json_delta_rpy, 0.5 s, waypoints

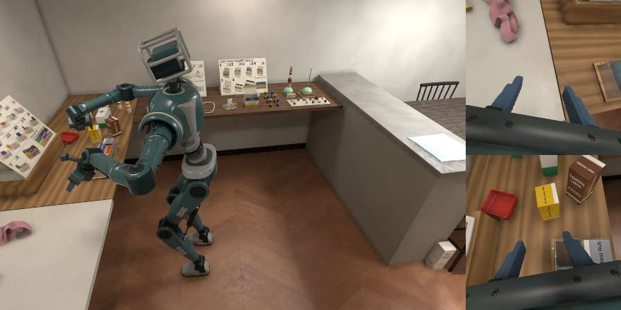R 610 -142 975, 26 -59 -77, -92 -39 -1, 61. L 411 349 993, 63 -9 -77, -14 -99 0, 66. Base. Camera -283 1212 1776, 2 -81 -58, -100 -3 1

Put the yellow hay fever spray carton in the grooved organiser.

{"right": {"position": {"x": 21.0, "y": -83.2, "z": -31.6}, "rotation": {"roll": 0.5, "pitch": 0.5, "yaw": -1.8}, "grip": 0.71}, "left": {"position": {"x": 0.0, "y": -0.1, "z": 0.0}}, "base": {"forward": 0.0, "left": -0.1, "turn_left": 0.0}}
